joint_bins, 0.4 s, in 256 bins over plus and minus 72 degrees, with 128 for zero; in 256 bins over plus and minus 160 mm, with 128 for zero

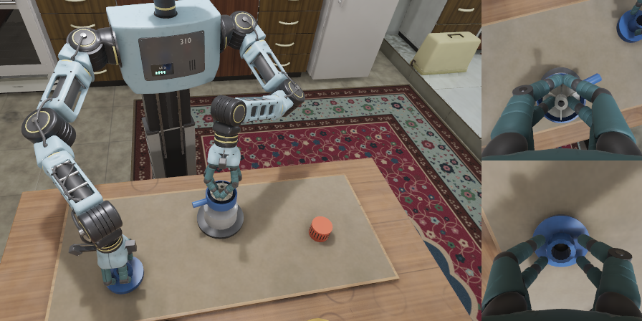R joints 68 34 -68 58 70 -88 -145, 592 -287 54, 0 0 -100, -97 25 0, 44, tips 19 -30 131, 19 30 131, -19 30 131, -19 -30 131. L joints 61 19 -58 100 -131 94 -53, 526 6 170, 37 -20 -91, -45 -89 1, 0, tips 19 8 130, 19 -5 130, -19 -15 130, -19 15 130. Torso joints 888. Base. Camera 1034 -204 883, -61 31 -73, 38 92 7

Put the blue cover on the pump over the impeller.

128 128 128 127 128 129 128 38 128 133 128 128 123 128 128 122 128 128 134 128 126 128 126 127 126 125 127 0 128 128 128 128 128 128 128 128 128 128 128 128 128 128 128 128
